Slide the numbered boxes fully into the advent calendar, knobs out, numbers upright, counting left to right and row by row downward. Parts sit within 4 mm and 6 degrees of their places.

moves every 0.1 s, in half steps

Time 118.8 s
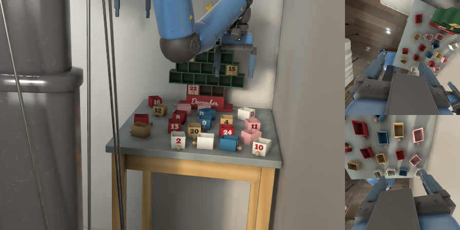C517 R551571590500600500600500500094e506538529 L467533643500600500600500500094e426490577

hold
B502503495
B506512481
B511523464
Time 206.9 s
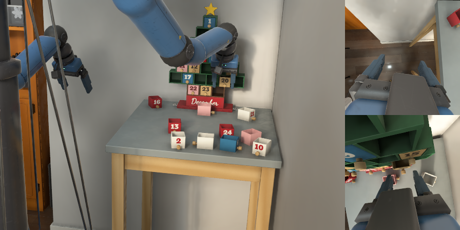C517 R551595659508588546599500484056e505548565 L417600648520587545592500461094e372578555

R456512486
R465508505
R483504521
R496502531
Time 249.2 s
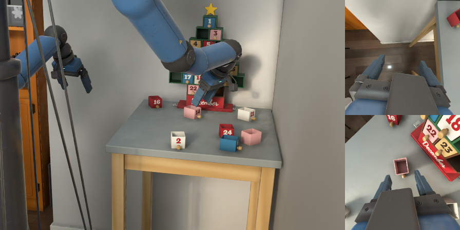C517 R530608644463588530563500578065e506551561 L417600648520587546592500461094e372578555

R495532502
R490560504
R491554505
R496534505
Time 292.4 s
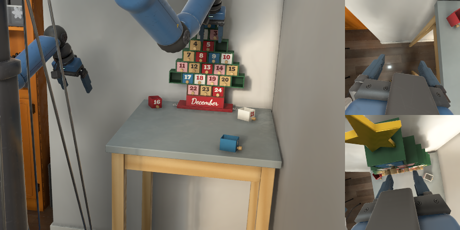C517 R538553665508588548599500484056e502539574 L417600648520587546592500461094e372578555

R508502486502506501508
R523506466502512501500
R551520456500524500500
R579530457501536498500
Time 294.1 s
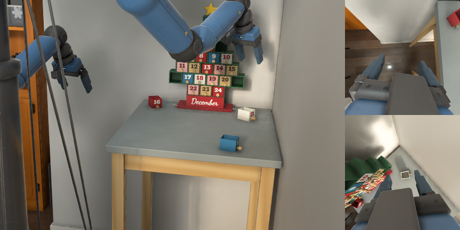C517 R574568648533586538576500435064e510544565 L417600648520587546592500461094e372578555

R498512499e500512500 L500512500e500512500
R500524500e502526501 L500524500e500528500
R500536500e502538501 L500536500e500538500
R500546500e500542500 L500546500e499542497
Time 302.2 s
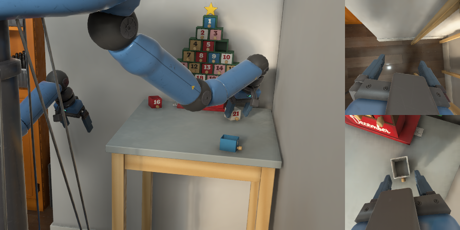C517 R564619643483588544593500536065e519579561 L417638648520587546592500461094e372616555

hold
R500498500
hold
R500500500500502500470
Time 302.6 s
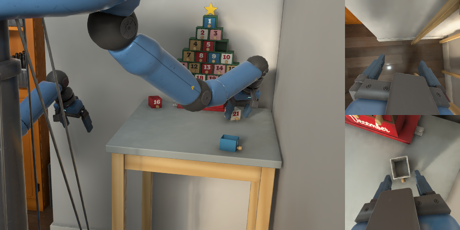C517 R564620643483588544593500536065e519579561 L417638648520587546592500461094e372616555

hold
hold
hold
hold
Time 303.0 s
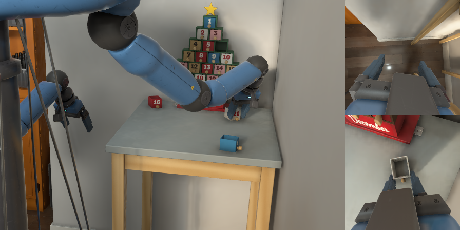C517 R564620643483588544594500535041e518579560 L417638648520587546592500461094e372616555

hold
R500494500
R500468500
R499440502501504498500
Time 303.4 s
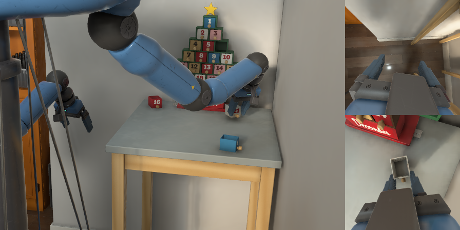C517 R564615643484588544594500535040e519579561 L417638648520587546592500461094e372616555

R498420506500520500500
R498414510500538500500
R499422517500554500500
R500438526500562500500
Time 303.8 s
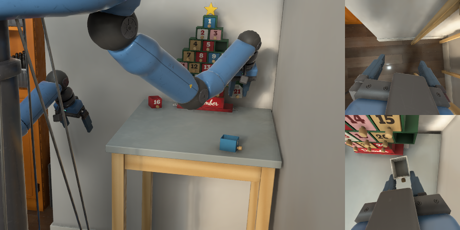C517 R563598646499588547600500502040e517578563 L417638648520587546592500461094e372616555

R505462535500548500500
R506480537500526500500
R505492524500510500500
hold
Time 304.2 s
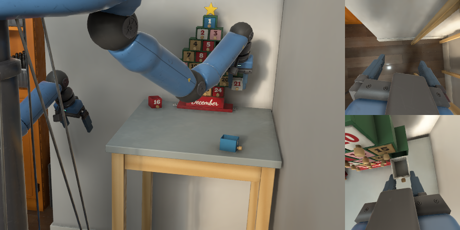C517 R564594653508588546599500484040e515574568 L417638648520587546592500461094e372616555

R500500500
hold
R499500502
R501500507
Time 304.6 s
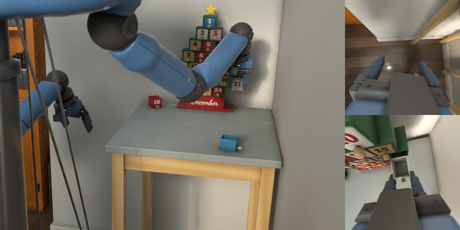C517 R564594653508588546599500484040e515574568 L417638648520587546592500461094e372616555

R503500514
R503500525
R506498533
R508498538
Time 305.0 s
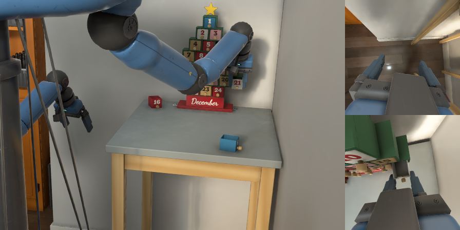C517 R565594659508588546599500484040e515569571 L417638648520587546592500461094e372616555

R507498540
R503498523
R500498506
hold
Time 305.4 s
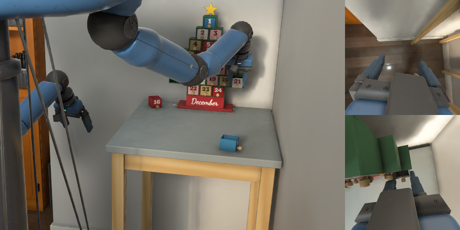C517 R566594664508588546599500484040e516564574 L417638648520587546592500461094e372616555

hold
R500500500500500500516
hold
hold
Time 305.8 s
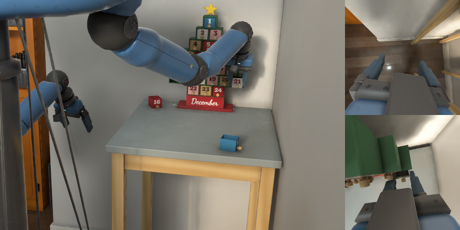C517 R566594664508588546599500484040e516564574 L417638648520587546592500461094e372616555

hold
hold
hold
R500500496
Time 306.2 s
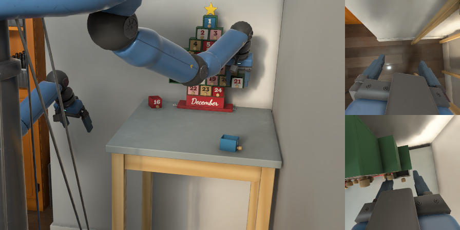C517 R566594664508588546599500484056e516564574 L417638648520587546592500461094e372616555

R496502479
R489508463
R473512465
R458514476
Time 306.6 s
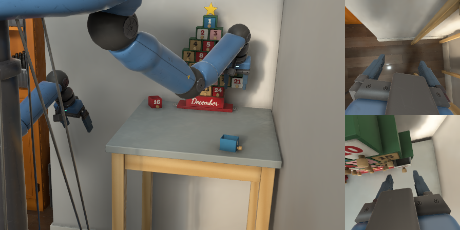C517 R562596657508588547599500484056e514572570 L417638648520587546592500461094e372616555

R460512496
R472506514
R489502526
R501500529
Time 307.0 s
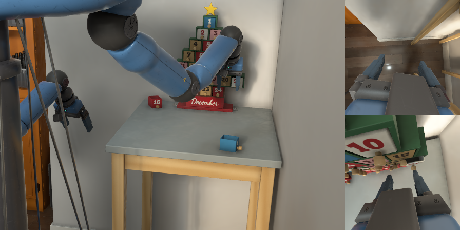C517 R557597660508588546599500484056e510575571 L417638648520587546592500461094e372616555

R504498521
R501498513
R500498506
hold
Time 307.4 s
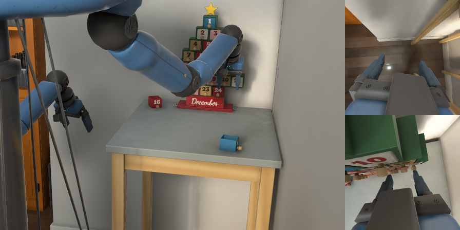C517 R557597662508588546599500484056e511572573 L417638648520587546592500461094e372616555

R501500503
hold
R497500501502500501508
R479496489
R454494476
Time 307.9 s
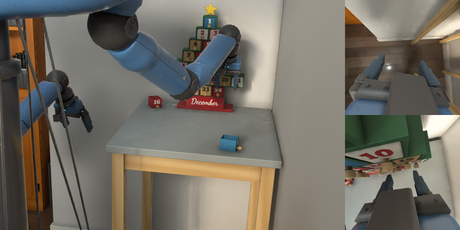C517 R554596661508588547599500484056e510574572 L417638648520587546592500461094e372616555

R418494483500502500500
R387496496502504501500
R373498503503508499500
R372500509501512498500
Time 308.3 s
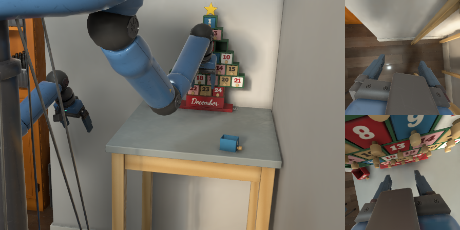C517 R529596659511587548598500479064e497585569 L417638648520587546592500461094e372616555

R377504520500524500500
R381508530502540501500
R391516543502560501500
R403522555500574500500
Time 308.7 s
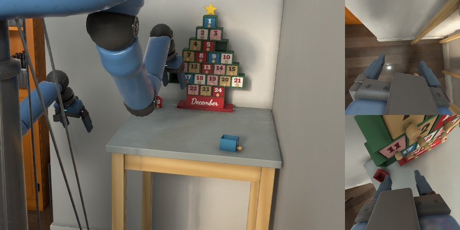C517 R504599667527587541583500445064e480588573 L417638648520587546592500461094e372616555

R426522553500572500500
R444520546503566499500
R454520542502562501500
R459520535502552501500
